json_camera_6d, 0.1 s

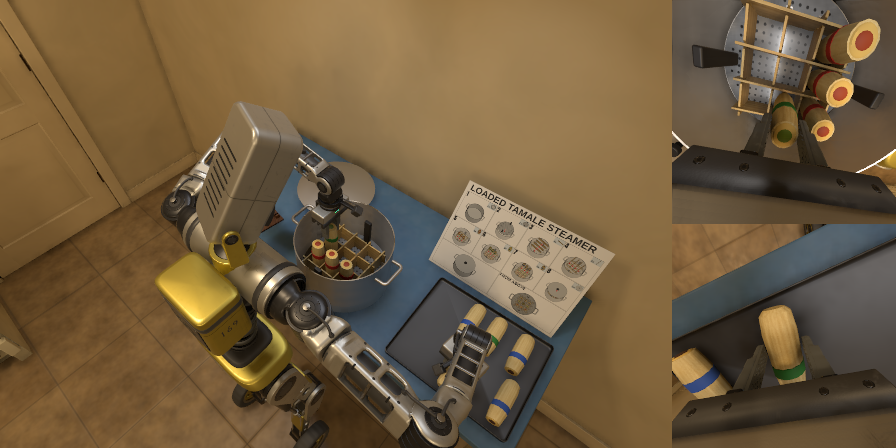R 322 401 1060, 1 64 77, -64 -58 50, 49. L -15 20 1194, 0 64 77, -66 58 -48, 35. Base. Camera 1109, -2 -64 -77
{"right": {"position": [0.322, 0.401, 1.060], "rotation": [-0.767, 0.500, -0.403, -0.642, -0.584, 0.497], "gripper": 0.049}, "left": {"position": [-0.015, 0.020, 1.194], "rotation": [0.752, 0.505, -0.423, -0.659, 0.577, -0.482], "gripper": 0.035}, "base": [0.000, 0.000, 0.000]}

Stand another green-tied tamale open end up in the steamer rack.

{"right": {"position": [0.321, 0.401, 1.060], "rotation": [-0.766, 0.505, -0.397, -0.642, -0.581, 0.500], "gripper": 0.046}, "left": {"position": [-0.015, 0.033, 1.209], "rotation": [0.752, 0.506, -0.423, -0.659, 0.578, -0.481], "gripper": 0.031}, "base": [0.000, 0.000, 0.000]}
